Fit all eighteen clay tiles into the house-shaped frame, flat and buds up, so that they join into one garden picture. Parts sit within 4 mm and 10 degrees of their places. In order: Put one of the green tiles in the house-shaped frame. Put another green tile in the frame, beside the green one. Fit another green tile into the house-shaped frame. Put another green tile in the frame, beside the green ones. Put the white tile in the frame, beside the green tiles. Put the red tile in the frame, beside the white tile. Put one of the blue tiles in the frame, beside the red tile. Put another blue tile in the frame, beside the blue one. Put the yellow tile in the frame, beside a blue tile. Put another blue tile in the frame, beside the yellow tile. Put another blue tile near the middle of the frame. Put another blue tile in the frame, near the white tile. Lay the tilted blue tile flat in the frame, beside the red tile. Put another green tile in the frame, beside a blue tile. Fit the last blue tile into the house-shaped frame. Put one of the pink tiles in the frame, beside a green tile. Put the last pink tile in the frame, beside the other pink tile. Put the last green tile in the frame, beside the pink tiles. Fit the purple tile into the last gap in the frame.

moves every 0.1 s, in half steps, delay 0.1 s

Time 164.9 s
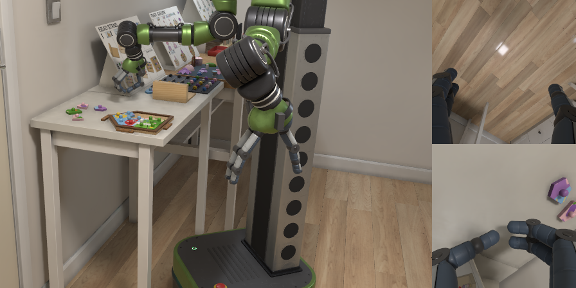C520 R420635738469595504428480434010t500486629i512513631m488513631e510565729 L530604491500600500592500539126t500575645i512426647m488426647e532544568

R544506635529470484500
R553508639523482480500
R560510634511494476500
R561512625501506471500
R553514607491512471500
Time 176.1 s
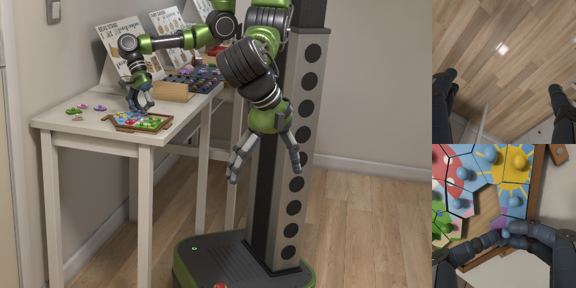C520 R440642695501600498429502571011t500485629i512513631m488513631e508566730 L530604491500600500592500539126t500575645i512426647m488426647e532544568

R490476507500512500500t500501500
R474478511500526500500
R454482518500544500500
R434484525500562500500
R420488530497576500500
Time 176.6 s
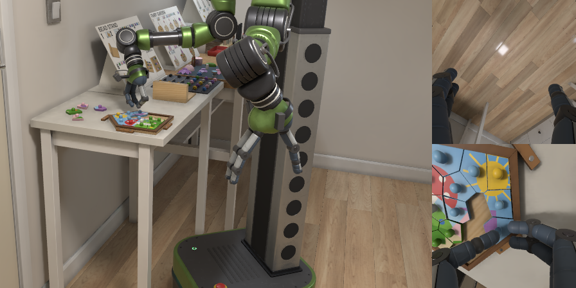C520 R435638697501600498443502582010t500486629i512513631m488513631e508566730 L530604490500600500592500539126t500575645i512426647m488426647e532544568

R412490534497584500500
R409494535497586500500
R408496536500588500500
R407498535500588500500
R407500535499588502500
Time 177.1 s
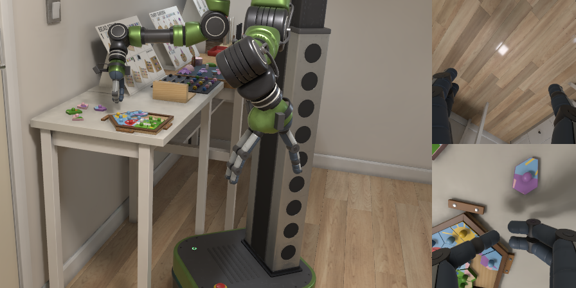C520 R416636704500600496501504600010t500486629i512513631m488513631e502566729 L530604491500600500592500539126t500575645i512426647m488426647e532544568

R408502534499588502500
R409504535499588502500
R411506533500586503500
R415508534500582503500
R424510528500572503500
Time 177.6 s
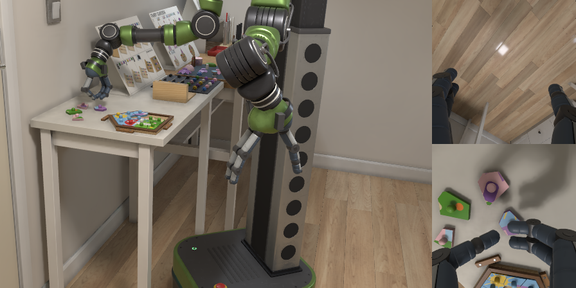C520 R396637711498600496561504579010t500486629i512513631m488513631e494565729 L530604491500600500592500539126t500575645i512426647m488426647e532544568

R438512523500560503500
R452514517500546503500
R469514512500530503500
R484512508500516503500
hold
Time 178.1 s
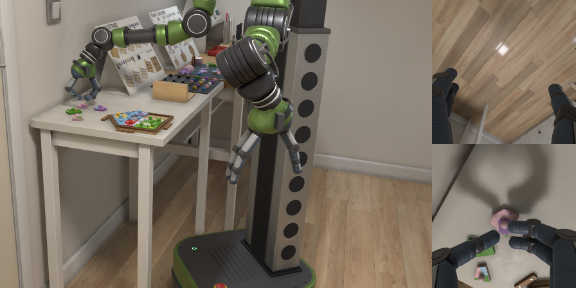C520 R385640715496600497586505551010t500486629i512513631m488513631e486564728 L530604490500600500592500539126t500575645i512426647m488426647e532544568

hold
hold
hold
R500508503500502500500
R499516502
R499520502
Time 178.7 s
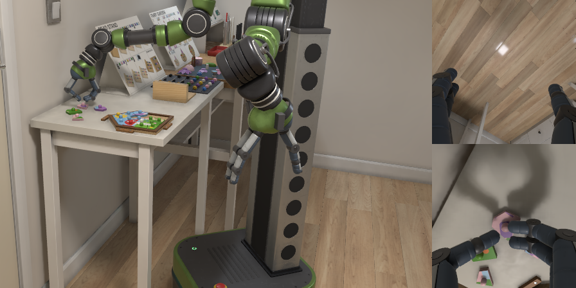C520 R384641715495600497587505549010t500486629i512513631m488513631e486564728 L530604491500600500592500539126t500575645i512426647m488426647e532544568

R499520502500502500500
R500516503
R500512503
R502506501
hold
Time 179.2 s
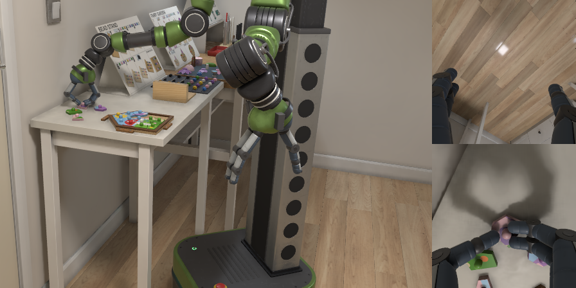C520 R384645715495600497588505548010t500486629i512513631m488513631e484564728 L530604491500600500592500539126t500575645i512426647m488426647e532544568

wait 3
R503502502
hold
hold
Rt500505500i500495500m500495500
hold
Ri500495500
Rt500499500i500495500m500495500
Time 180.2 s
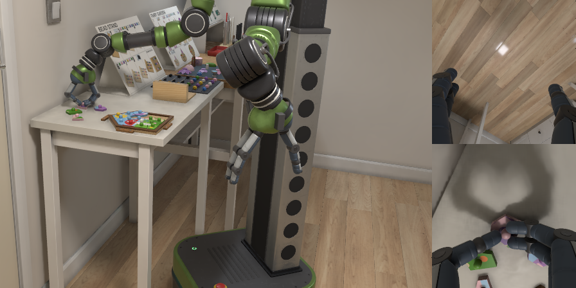C520 R384645715495600498588505548004t500489629i512510631m488510630e484564728 L530604490500600500592500539126t500575645i512426647m488426647e532544568

Ri500495500m500499500
Rt500501499i500499499
Rt500503499m500500499
Ri500500499
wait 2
R500500503
R500496503
R500490503
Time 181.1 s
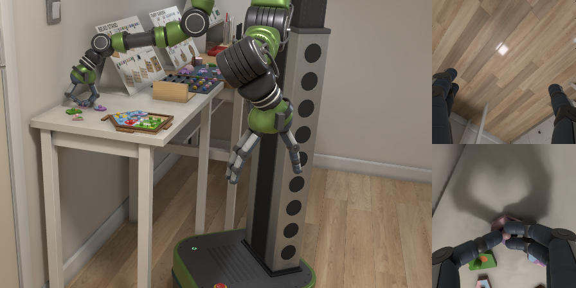C520 R384645715495600498588505548002t500490629i512509630m488508630e484564728 L530604490500600500592500539126t500575645i512426647m488426647e532544568

R500482503
R502482501
R502486501
hold
hold
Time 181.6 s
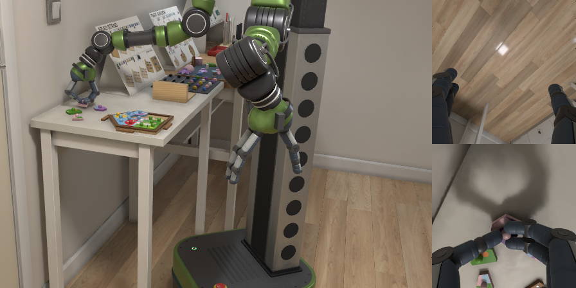C520 R384642715495600497588505548002t500490629i512509631m488508630e485564728 L530604491500600500592500539126t500575645i512426647m488426647e532544568

hold
hold
R500500503
hold
R499498504
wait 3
R502488501
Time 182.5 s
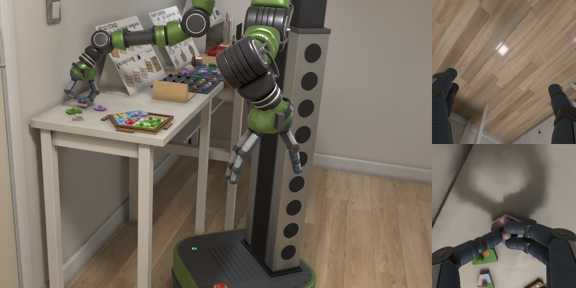C520 R384642716495600498588505548002t500490629i512509631m488508630e485564728 L530604491500600500592500539126t500575645i512426647m488426647e532544568

R504476501500498500500
R520464493500494500500
R541460485500486500500
R574462471500474500500
R600468460500464500500
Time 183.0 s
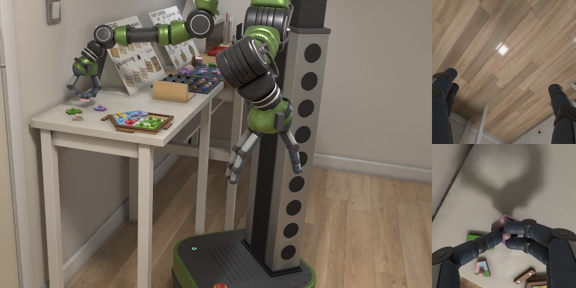C520 R388636714495600497585505552002t500490629i512509631m488508630e489565728 L530604491500600500592500539126t500575645i512426647m488426647e532544568

R621476451498458499500
R629484447498456499500
R633490445498454499500
R633496445498452499500
R633502445497452500500
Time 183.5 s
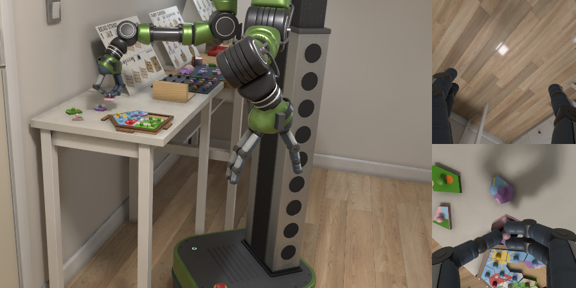C520 R413632702496600496565505576002t500490629i512509631m488508630e510565730 L530604490500600500592500539126t500575645i512426647m488426647e532544568

R633508445497454500500
R628514448498456499500
R616520454498460499500
R595526463498466499500
R570530473498474499500
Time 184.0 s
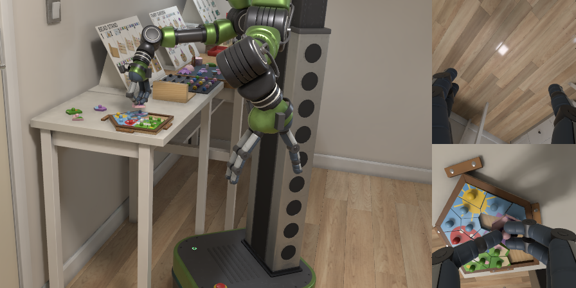C520 R440634691497600495537506593002t500490629i512509631m488508630e527562737 L530604491500600500592500539126t500575645i512426647m488426647e532544568

R542530484
R520528493
R508518499498498499500
hold
hold
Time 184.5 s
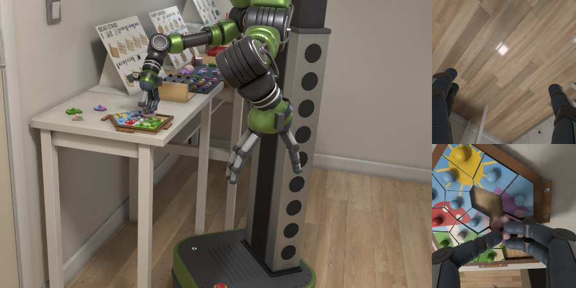C520 R448640688498600495529506596002t500490629i512509631m488508630e530561741 L530604491500600500592500539126t500575645i512426647m488426647e532544568

R500500503
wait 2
R499502502503498500500
R500504500508496499500
R500506500510496500500
R502508501
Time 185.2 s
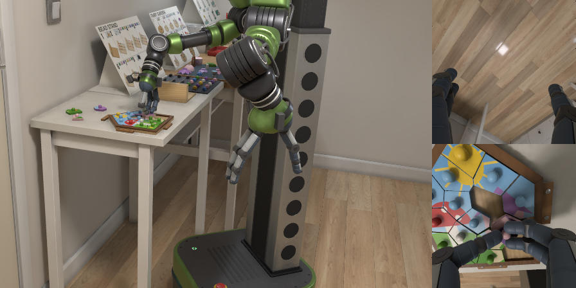C520 R447640687499600497527503596002t500490629i512509631m488508630e529561740 L530604491500600500592500539126t500575645i512426647m488426647e532544568

R502508501
R500506500
R498504499
R497504500
R497504500
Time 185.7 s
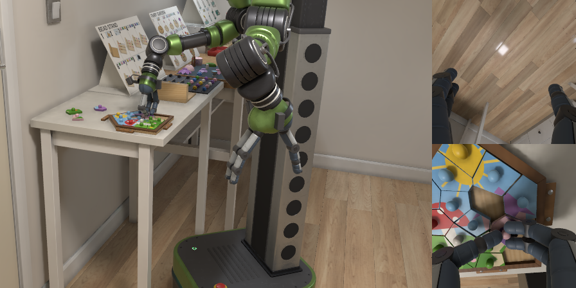C520 R447642687499600499527501596002t500490629i512509631m488508630e527562741 L530604491500600500592500539126t500575645i512426647m488426647e532544568

R499506502
hold
hold
hold
R499500502
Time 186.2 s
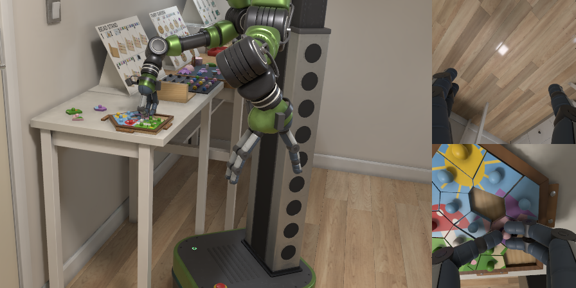C520 R447643687499600499527501596002t500490629i512509631m488508630e527562740 L530604491500600500592500539126t500575645i512426647m488426647e532544568

R496500502
R496500499
hold
R501500498
R501500498
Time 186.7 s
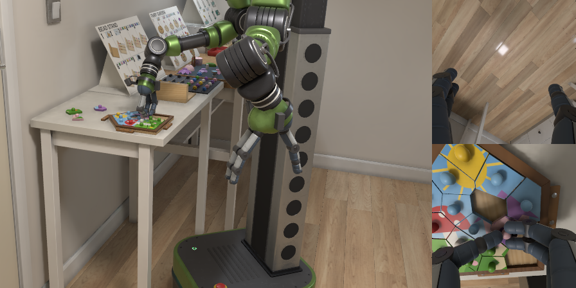C520 R446643687499600499527501596002t500490629i512509631m488508630e526562740 L530604491500600500592500539126t500575645i512426647m488426647e532544568

hold
hold
R502500501
hold
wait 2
R505500504501498498500
